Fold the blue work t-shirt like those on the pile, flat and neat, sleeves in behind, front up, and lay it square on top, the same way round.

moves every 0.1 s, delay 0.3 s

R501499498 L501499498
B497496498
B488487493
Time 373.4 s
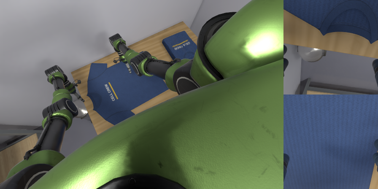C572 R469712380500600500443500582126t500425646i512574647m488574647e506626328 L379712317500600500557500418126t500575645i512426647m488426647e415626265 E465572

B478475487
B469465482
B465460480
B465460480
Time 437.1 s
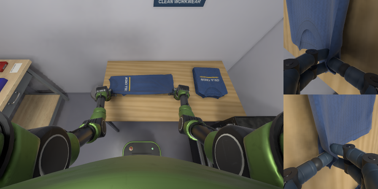C563 R582740380500573568499432573000t500495641i512507644m488508645e567649278 L428740376499573568501568427000t500504640i512491646m488491645e443650274 E500562

R500502494499500500500 L500502495
hold
hold
hold
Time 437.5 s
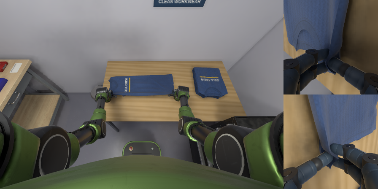C563 R583741377500574567499433574000t500495641i512507644m488508645e567649277 L428742373499574567501567426000t500504640i512491646m488491645e443651272 E500562

hold
hold
R500499500
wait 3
R500500498500499500500 L500499498
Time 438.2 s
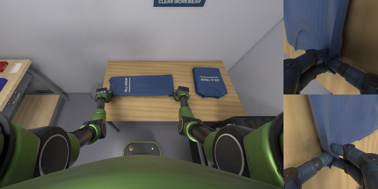C563 R583742377500575567499433575000t500495641i512507644m488508645e567649277 L428742373499574567501567426000t500504640i512491646m488491645e443651272 E500562

R500500496 L500499496
R501500495500499501500 L500498495
R501499494 L500498494
R501499493 L500498493
R500499493 L500499492
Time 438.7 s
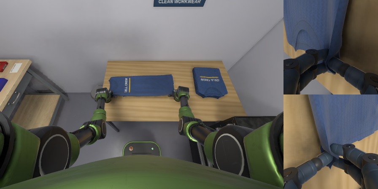C563 R582742377499575566498434575000t500495641i512507644m488508645e567649277 L428742372499574567501567426000t500504640i512491646m488491645e444651272 E500562

R500499493 L500499492
R500499492 L500499492
R500499492 L500499492
R500500492 L500500492
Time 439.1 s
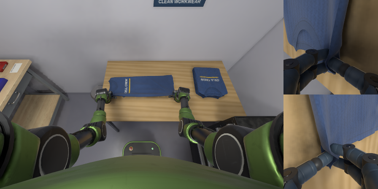C563 R583742375498575566499434575000t500495641i512507644m488508645e567650275 L428742370499574567501567426000t500504640i512491646m488491645e444652269 E500562

R500500492 L500500492
R500500492 L500499493
R500499492 L500499493
R500500493 L500500493
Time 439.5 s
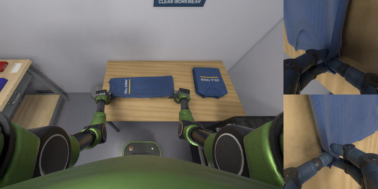C563 R583742372498575566499434575000t500495641i512507644m488508645e567651272 L428742368499574567501567426000t500504640i512491646m488491645e444653267 E500562

R500499494 L500500494
R500499495 L500500495
hold
L500499498
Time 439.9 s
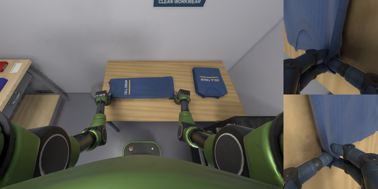C563 R583742370498575566499434575000t500495641i512507644m488508645e566652270 L428742366499574567501567426000t500504640i512491646m488491645e445653265 E500562

hold
hold
hold
R500501498 L500501497499499500500
R500503496499501499500m500479489 L500503496498499501500t500480488m500522489
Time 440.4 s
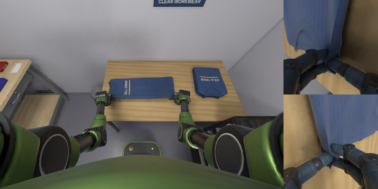C563 R583742369498575566499433575000t500495641i512507644m488508645e566652269 L429742365499574567501567426000t500504640i512491646m488491645e445654263 E500562

R500503495498501499500t500516491i500487493m500485493 L500503496t500486493i500516492m500515493
R500501496t500501500i500499499m500498499 L500501496497500500500t500501501i500502498m500502498
R500499497497500500500t500487504i500511502m500510502 L500499497497500500500t500514505i500491501m500491501
R500498498497500500500i500509502m500509502 L499498497497500500500t500514505i500492501m500493501
R500497498497500500500t500481503i500516502m500515501 L500497498497500500500t500520505i500486501m500487502
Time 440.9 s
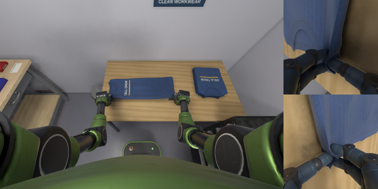C563 R583743368500576565499435576000t500494642i512507644m488508645e566652269 L429743364498575566501566425000t500505640i512491646m488491645e445653264 E500562

R500497498497500500500t500493501i500506501m500505501 L500497498497500500500t500508502i500494501m500494501
R500497498t500494500i500506500m500506500 L500497497t500506500i500494500m500494500
R500498497 L500498496t500501499
R500498493 L500499493
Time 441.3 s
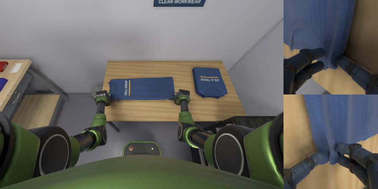C563 R583743368500578563499437578023t500479645i512519647m488519646e566652269 L428743364498578563501563422024t500522646i512481647m488481647e445653265 E500562

R500499490 L500499490
R500499487 L500499488
R500499486i500501500 L500498487
R500498486 L500499485
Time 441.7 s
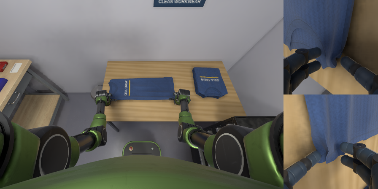C563 R583742366500579562499438579030t500476645i512522646m488523647e566652269 L429742362498579561501562421030t500524645i512477647m488477646e445653264 E500562

R500499485t500499500m500501500 L500499485t500501500i500499500m500499500
R500498485 L500499485
R500498485i500501500m500501500 L500498485t500501500
R500497486 L500497486t500501500m500499500
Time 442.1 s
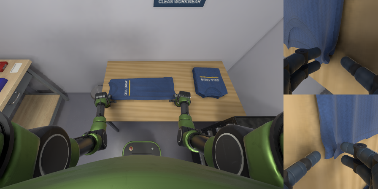C563 R583742362500579562499438579030t500476645i512523646m488523647e565654264 L429742358498579562501562421030t500524645i512477647m488477646e446654260 E500562

R500496487t500498500i500503500m500502500 L500496486t500502500i500498500m500497500
R500494487499500500500 L500493488499500500500t500502500
R500490488t500496500i500504500m500504500 L500490488t500504500i500496500m500496500
R500487489497500500500 L500486490498500500500
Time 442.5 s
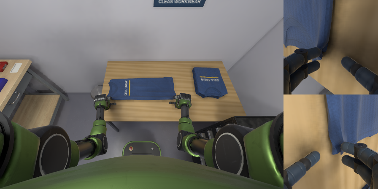C563 R583742357500579562499438579032t500475645i512524646m488524647e564655259 L429742353498579562501562421032t500525645i512476647m488476647e447655255 E500562

R500484491497500500500t500496500i500504500m500504500 L500485490497500500500t500504500i500496500m500497500
R500483493497500500500t500497500m500504500 L500484492496500500500t500503500i500496500m500497500
R500483493497500500500t500496500i500504500m500504500 L500483494t500504500i500496500m500496500
R500484495497500500500m500503500 L500483496497500500500i500497500
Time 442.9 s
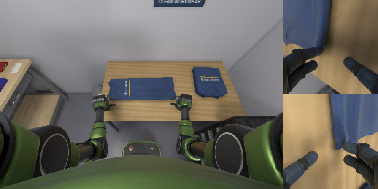C563 R583738354500580560499440580040t500471645i512528647m488528647e563655255 L429738350498580560501560420040t500529645i512472647m488472647e448656251 E500562

R500484496497500500500t500496500i500504500m500504500 L500484496497500500500t500504500i500496500m500496500
R500485497497500500500 L500485497497500500500
R500485498497500500500t500497500i500503500m500503500 L500486497497500500500t500503500i500497500m500497500
R500486498497500500500 L500486498
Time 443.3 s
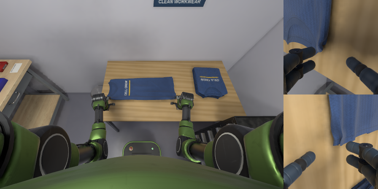C563 R583733352500582557499443582047t500467645i512532647m488532647e563656253 L429733348498582557501557418047t500533645i512468647m488468647e448656249 E500562

R500486499t500497500i500503500m500503500 L500486498497500500500t500502500i500497500m500497500
R500487499498500500500t500498500i500502500m500502500 L500487499t500502500i500498500
R500487499498500500500t500498500i500503500m500503500 L500487499497500500500t500502500i500497500m500497500
R500488499498500500500i500502500 L500488499
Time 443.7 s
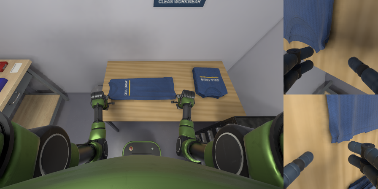C563 R583728351500584554499446584053t500464645i512535647m488535647e563656253 L429728347498584554501554416053t500536645i512466647m488466647e448656249 E500562

R500489499498500500500t500498500i500502500 L500489499498500500500t500502500
R500490499498500500500 L500491499m500499500
R500491499498500500500 L500491499498500500500
hold
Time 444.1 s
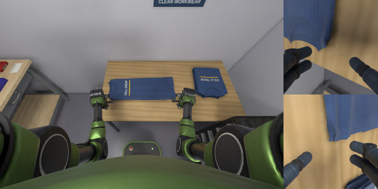C563 R583724351500585552499448585058t500462645i512537646m488537647e563656253 L429724347498586552501552414058t500538645i512463647m488463647e448656249 E500562

hold
hold
hold
hold
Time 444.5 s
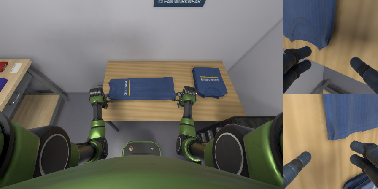C563 R583721351500586550499450586060t500461645i512538646m488537647e563656254 L429721347498587550501550413059t500539645i512463647m488463646e448656250 E500562

hold
L500500500
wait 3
B500500499
B505502492
B513504479
B523507463
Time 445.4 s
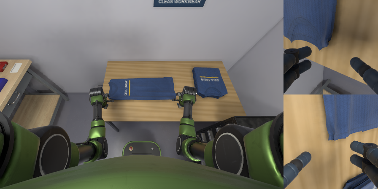C563 R583721351500586550499450586060t500461645i512538646m488537647e563656254 L429721347498587550501550413059t500539645i512463647m488462646e448656250 E500562

B531510450
B538512439
B543513431
B546513426
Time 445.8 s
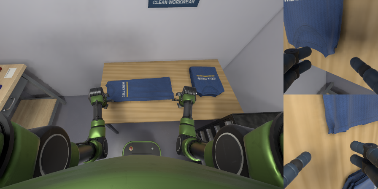C562 R583721352500586551499449586060t500461645i512538646m488537647e563656257 L429721348498586550501550414059t500539645i512463647m488462646e447656255 E500562

B546513426
B544512429
B539511436
B533510446
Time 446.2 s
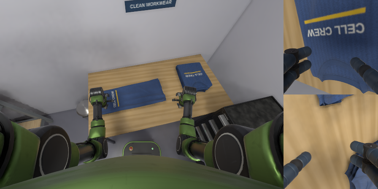C563 R583721351500586550499450586060t500461645i512538646m488537647e564656254 L429722347498587550501550413059t500539645i512463647m488462646e448656250 E500562

B525508458
B516505473
B507502488
L501498497
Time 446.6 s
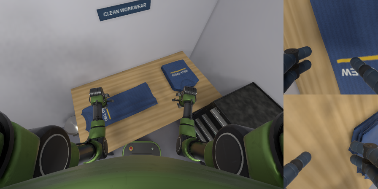C563 R583722350500587550499450587060t500461645i512538646m488537647e563655253 L429722346498587550501550413059t500539645i512463647m488462646e448656249 E500562

hold
R500499499
hold
hold
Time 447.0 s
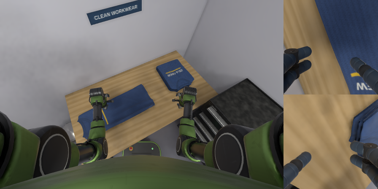C563 R583721350500586550499450586060t500461645i512538646m488537647e563656253 L429721346498587550501550413059t500539645i512463647m488462646e448656249 E500562

R495500498499502500500 L500501501499501500500
R491500494498504500500t500499500i500501500m500501500 L500500500498503500500i500499500m500499500
R486499491498505500500 L500499500498504500500
R484499491497506500500m500502500 L500499501497505500500t500501500
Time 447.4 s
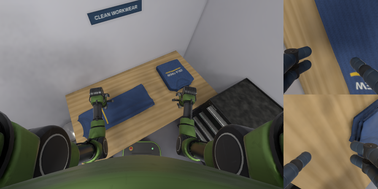C563 R583721351500586550499450586060t500461645i512538646m488537647e563656255 L429721347498587550501550413059t500539645i512463647m488462646e448656251 E500562

R482500492497506500500i500501500 L501500502497505500500i500499500m500499500
R481500493496507501500t500499500i500502500 L501501503497505500500t500502500i500498500
R479501492496507501500 L501502503497506500500t500501500m500499500
R479500491496507501500t500498500m500501500 L501501503496506500500t500501500m500498500
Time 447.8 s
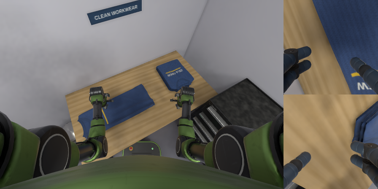C563 R579721349503588548503452588061t500460645i512538646m488538647e562656253 L429722347500588548498548412060t500539645i512462647m488462646e447656252 E500562

R477501490496508501500t500499500 L501501503496507500500t500501500
R476501490496508501500t500498500i500501500m500502500 L501501503496507500500i500499500m500498500
R474501489496509501500t500499500 L501501503496507500500t500501500
R474501489496509501500t500499500i500502500 L501502503496507501500t500502500i500498500
